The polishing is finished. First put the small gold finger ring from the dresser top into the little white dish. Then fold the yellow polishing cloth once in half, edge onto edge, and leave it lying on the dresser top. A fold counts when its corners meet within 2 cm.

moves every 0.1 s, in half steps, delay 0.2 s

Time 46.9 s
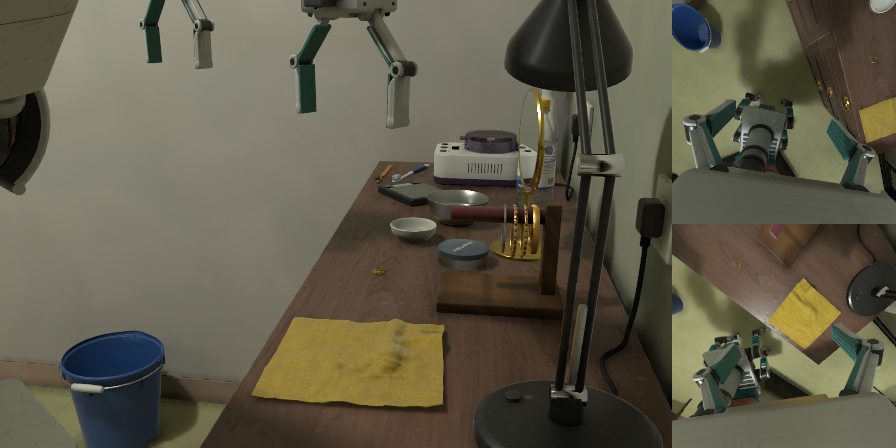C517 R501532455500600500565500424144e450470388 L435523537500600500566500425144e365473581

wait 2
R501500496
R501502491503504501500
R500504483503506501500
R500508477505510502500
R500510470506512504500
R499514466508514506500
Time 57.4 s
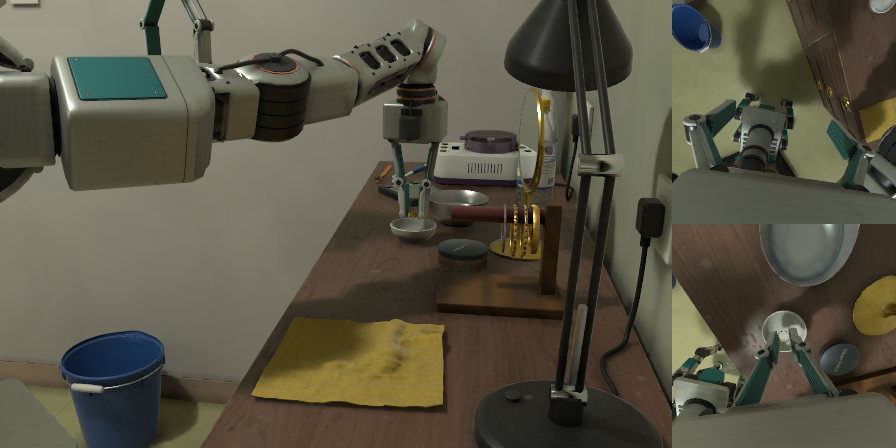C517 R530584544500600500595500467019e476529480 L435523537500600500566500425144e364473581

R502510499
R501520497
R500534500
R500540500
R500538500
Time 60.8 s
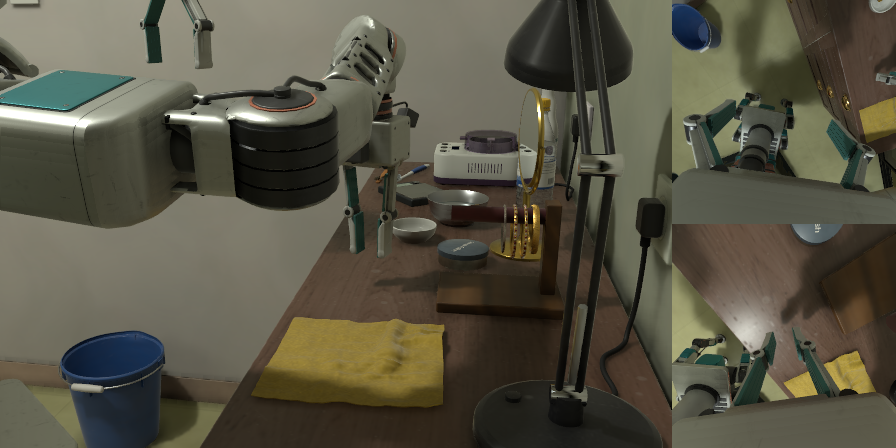C517 R508582489502600500584499446031e485532411 L435523537500600500566500424144e365473581

R444502363499566504503
R445500365499570503500
R444500363499570503500
R442502363499572503500
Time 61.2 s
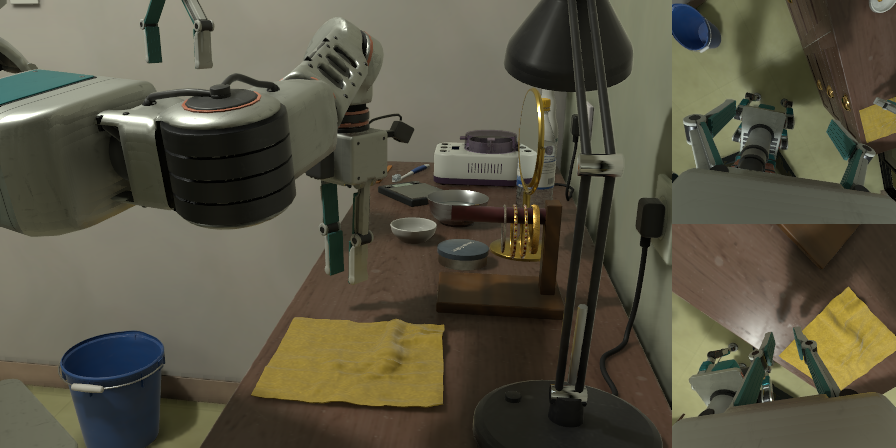C517 R499582466501600501562500421034e476529388 L435523537500600500566500424144e365473581

R442502363499572503503
R444502363499570503500
R445500365499568503500
R446504368499562503500e364484412
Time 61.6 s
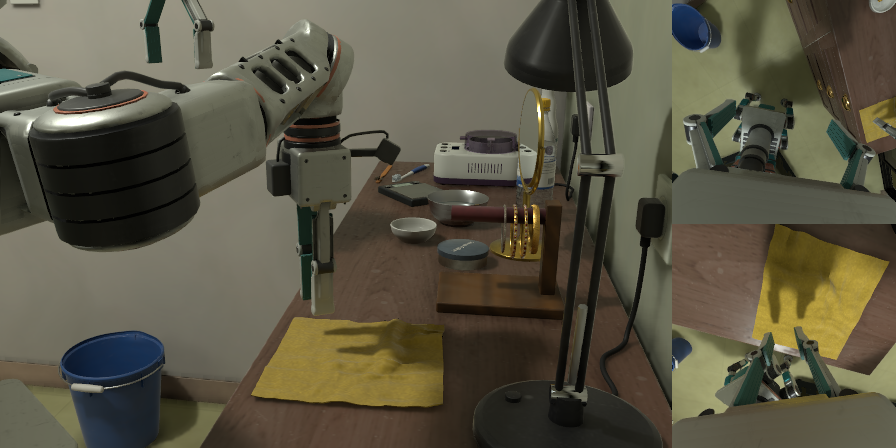C517 R489582444501600500526500403037e460527368 L435523537500600500566500424144e365473581

R449508376499552503500e367488427
R457514400501536502500
R471514428
R483512457498508501500
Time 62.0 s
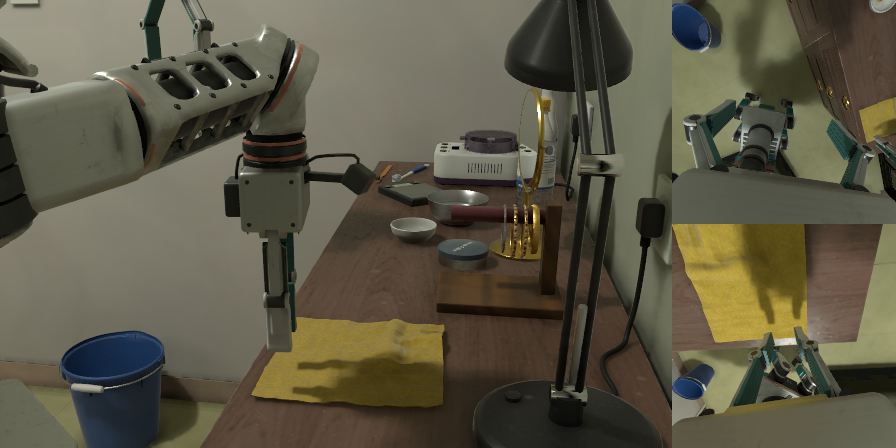C517 R481583422500600500492500400037e437524353 L435523537500600500566500425144e365473581

hold
hold
hold
hold
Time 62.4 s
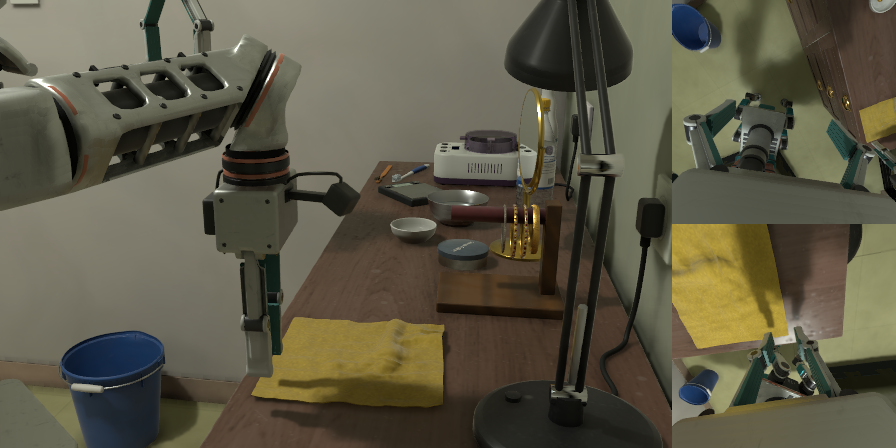C517 R478584415500600500486500401037e426523348 L435523537500600500566500424144e365473581

R500510500
R499522498
R499540498e497514499
R499552498e497518499
R501552497
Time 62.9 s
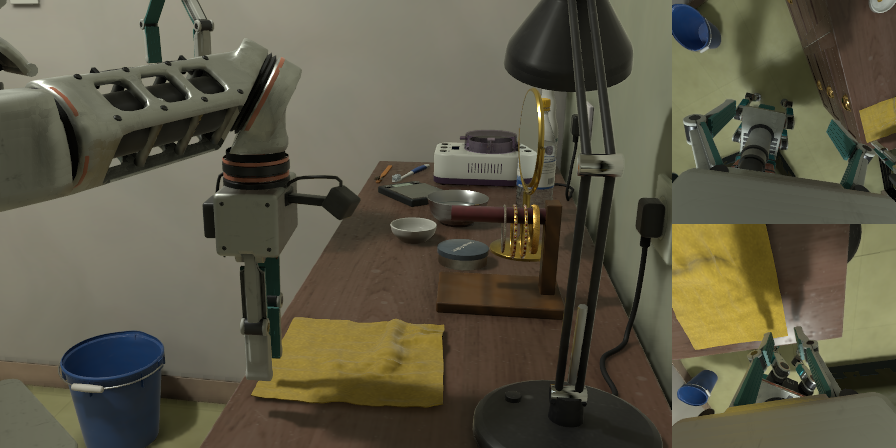C517 R478586415500600500486500401037e426523348 L435523537500600500566500424144e365473581

R502540499
R500524500
R501512502500500500489
R500510506500500500500
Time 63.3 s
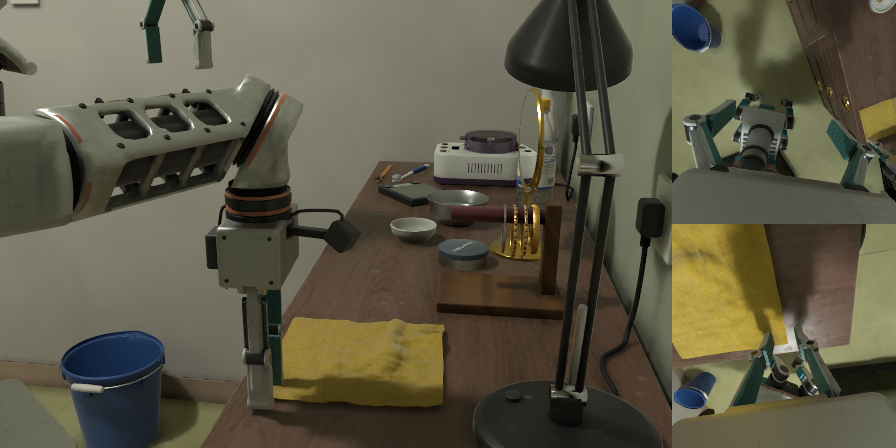C517 R478594415500600500486500401037e426525348 L435523537500600500566500424144e365473581

R501510510500500500476
R503510514
R501510516498500501493
R502512518498500501494
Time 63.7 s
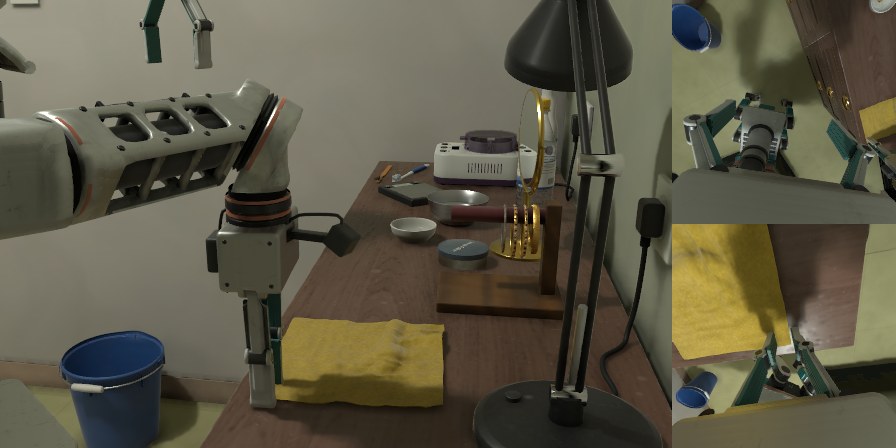C517 R478594416500600501486501401015e427526348 L435523537500600500566500425144e365473581

R501512516
R503512514
hold
hold
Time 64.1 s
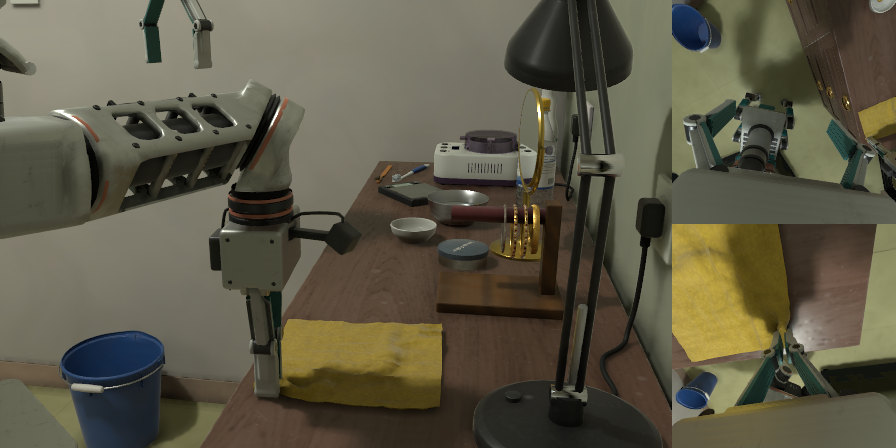C517 R478595418500600500486500401004e430525349 L435523537500600500566500424144e365473581

hold
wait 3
Re503492501
Re503476501
Re503462503
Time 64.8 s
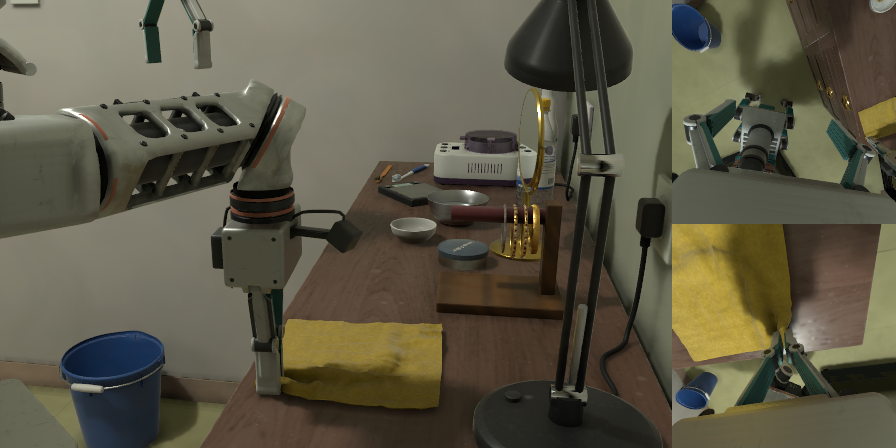C517 R478595419500600500486500401004e431525350 L435523537500600500566500424144e365473581

Re504456505
Re504454507
Re505452509
Re506450511
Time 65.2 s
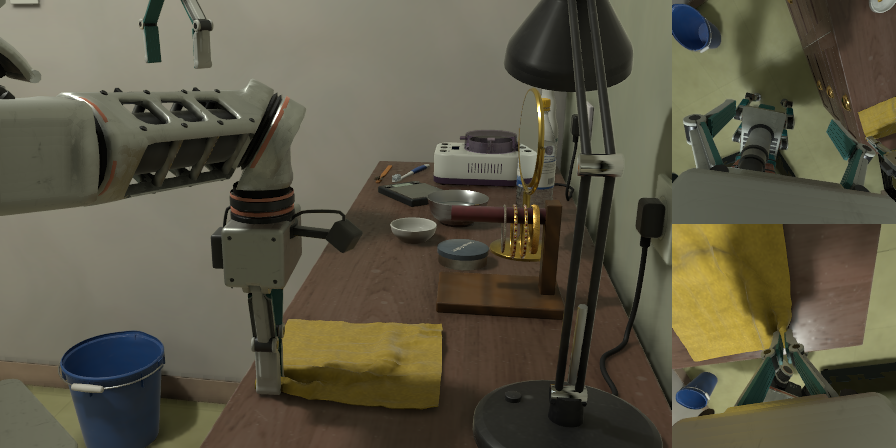C517 R479595419500600500486500401004e431520350 L435523537500600500566500425144e365473581

Re506452511
Re506452513
Re507450514
Re508450516
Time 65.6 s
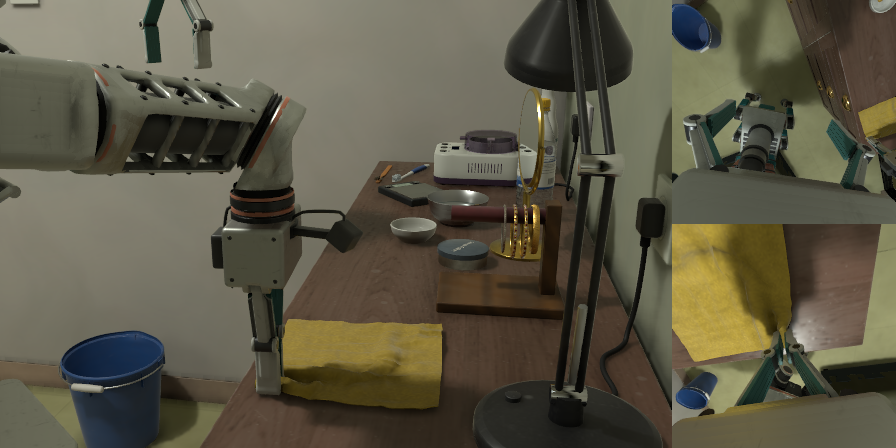C517 R479595419500600500486500401004e431512352 L435523537500600500566500424144e365473581

Re507446519
Re507446521
Re508444523
Re511444526
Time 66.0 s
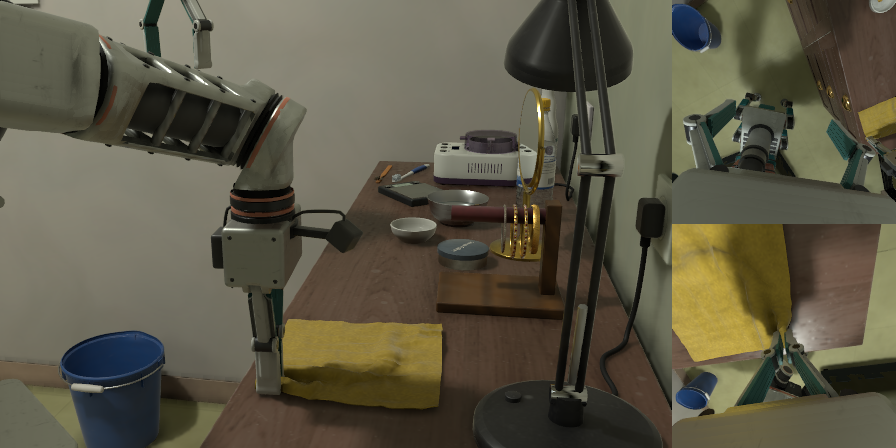C517 R479595419500600500486500401004e432504354 L435523537500600500566500425144e365473581

Re512444528
R501504502e508452525
R501492504
R505466509498500501500
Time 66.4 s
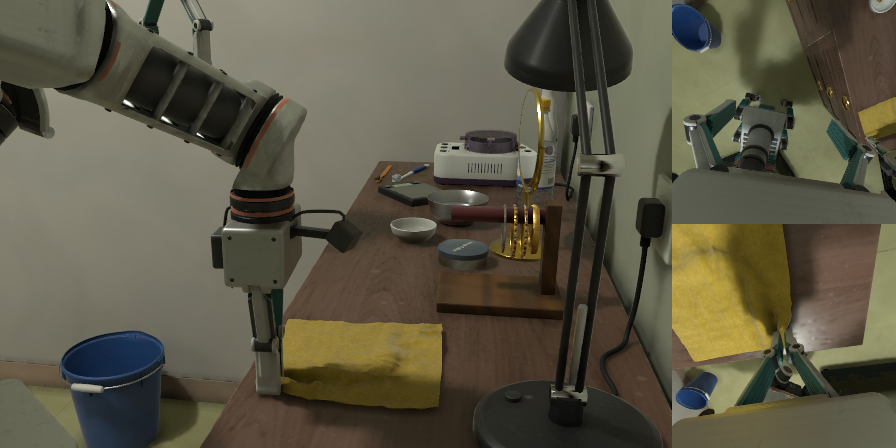C517 R479595419500600500486500401004e433494358 L435523537500600500566500424144e364473581

R507432514496500499500
R512406528488502502495
R515400543478504503500
R516412560470504506500
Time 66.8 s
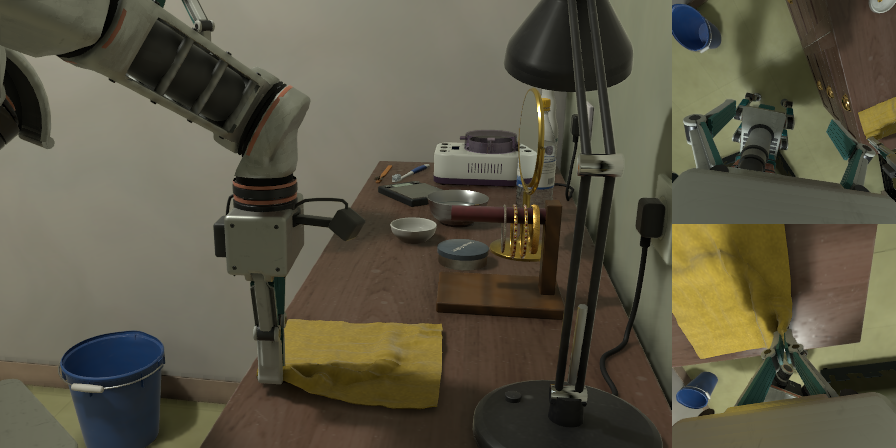C517 R479590420500600499486499401003e433488361 L435523537500600500566500424144e364473581

R518432570467504507500e597464591
R515450575468504507500e603478598
R513468576468504507500e598478608
R513486576470504506500e588468626
